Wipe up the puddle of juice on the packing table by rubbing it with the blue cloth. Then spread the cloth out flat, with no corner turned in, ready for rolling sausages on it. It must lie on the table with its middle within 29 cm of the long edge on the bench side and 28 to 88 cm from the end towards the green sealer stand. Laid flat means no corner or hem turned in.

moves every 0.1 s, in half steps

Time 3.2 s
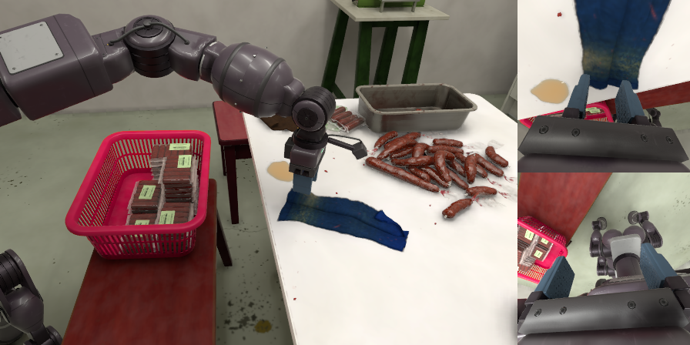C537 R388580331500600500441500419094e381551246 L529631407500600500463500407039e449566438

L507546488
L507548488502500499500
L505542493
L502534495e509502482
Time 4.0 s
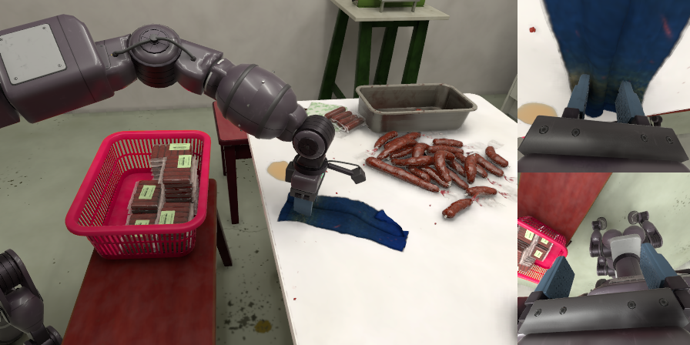C537 R388580331500600500441500419094e381551246 L530644405500600500463501407039e452569432

hold
hold
L500506500
L500510500
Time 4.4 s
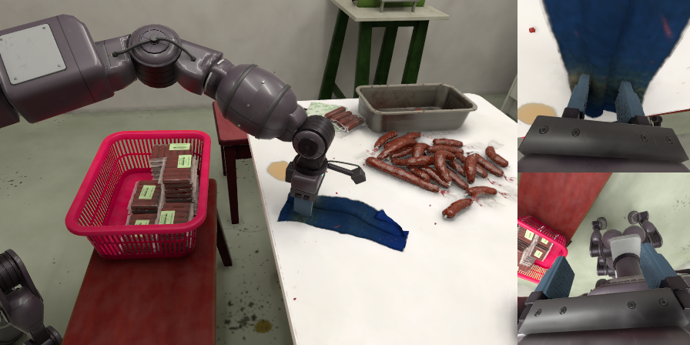C537 R388580331500600500441500419094e381551246 L530644405501600500463501407039e452569432

hold
hold
hold
L493510519
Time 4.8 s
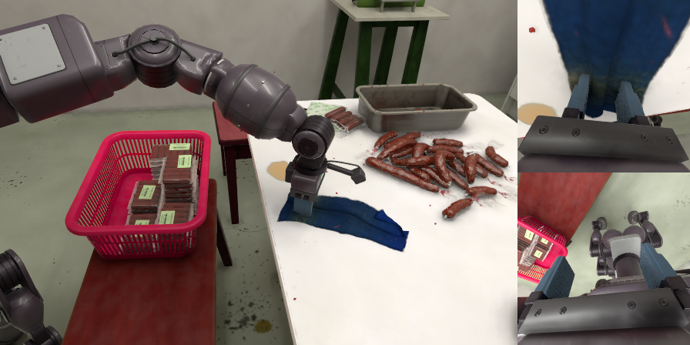C537 R388580331500600500441500419094e381551246 L530644405501600500463501407039e453569432

L486508540
L479508563
L478508570
L477506573
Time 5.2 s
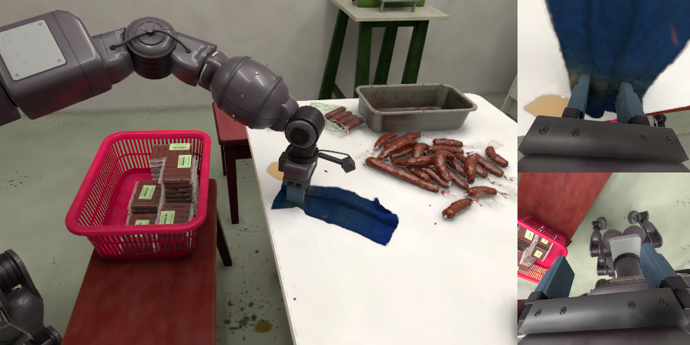C537 R388580331500600500441500419094e381551246 L526644416501600500463500407039e449567439

L477506573
L481506571501502502500
L485506565
L487506562503504501500
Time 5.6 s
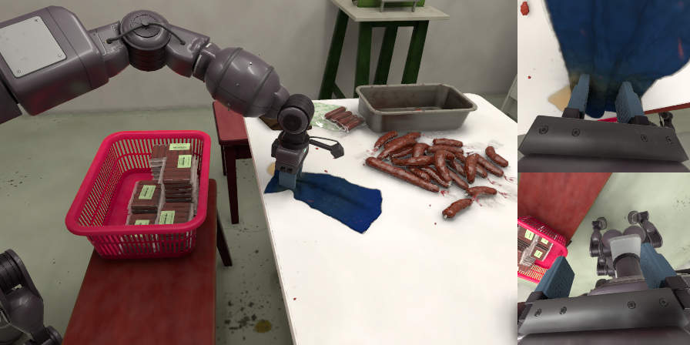C537 R388580331500600500441500419094e381551246 L523644429500600499462500407039e444566446

L487504562
L488504563502504499500
L490504562
L490504562501504502500
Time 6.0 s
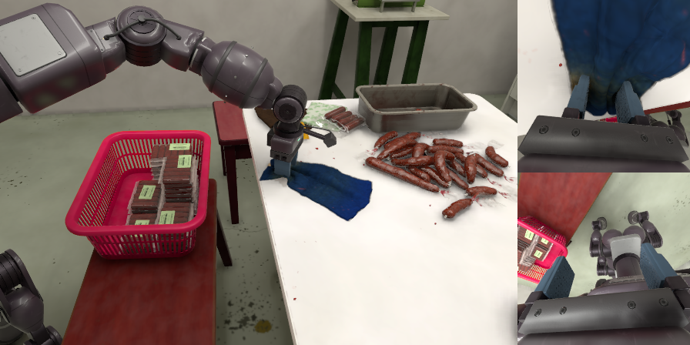C537 R388580331500600500441500419094e381551246 L521644441500600500460500408039e441565451

L491504555
L492504526
L497504488502498499500
L502506459
